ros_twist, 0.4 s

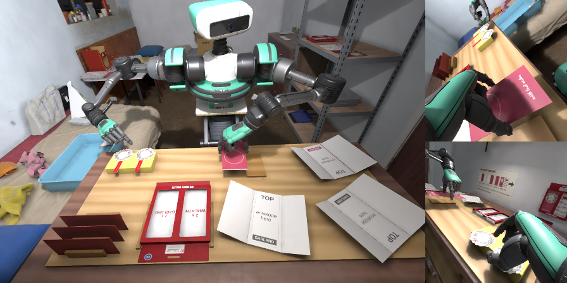R 379 -390 80, 17 62 -76, 76 41 50, 19, tips 15 23 124, 15 71 126, 6 43 74, -10 41 66, -21 39 60. L 459 25 76, -2 0 -100, 0 100 0, 58, tips 15 5 124, 16 -92 126, 6 -44 64, -10 -41 57, -22 -42 52. Base. Camera 1009 -30 542, -80 -2 -60, 1 100 -5

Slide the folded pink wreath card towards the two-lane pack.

right_twist: {linear: {x: 0.000, y: 0.000, z: 0.000}, angular: {x: 0.00, y: 0.00, z: 0.00}}
right_gripper: {position: 0.019}
right_thumb: {thumb_x: 0.000, thumb_y: 0.000, thumb_z: 0.000}
right_index: {index_x: 0.000, index_y: 0.000, index_z: 0.000}
right_middle: {middle_x: 0.000, middle_y: 0.000, middle_z: 0.000}
right_ring: {ring_x: 0.000, ring_y: 0.000, ring_z: 0.000}
right_little: {little_x: 0.000, little_y: 0.000, little_z: 0.000}
left_twist: {linear: {x: -0.003, y: -0.166, z: -0.016}, angular: {x: -0.01, y: 0.01, z: 0.00}}
left_gripper: {position: 0.043}
left_thumb: {thumb_x: 0.000, thumb_y: 0.000, thumb_z: 0.000}
left_index: {index_x: 0.000, index_y: 0.000, index_z: 0.000}
left_middle: {middle_x: 0.000, middle_y: 0.000, middle_z: 0.000}
left_ring: {ring_x: 0.000, ring_y: 0.000, ring_z: 0.000}
left_little: {little_x: 0.000, little_y: 0.000, little_z: 0.000}
cmd_vel: {linear: {x: 0.000, y: 0.000}, angular: {z: 0.000}}
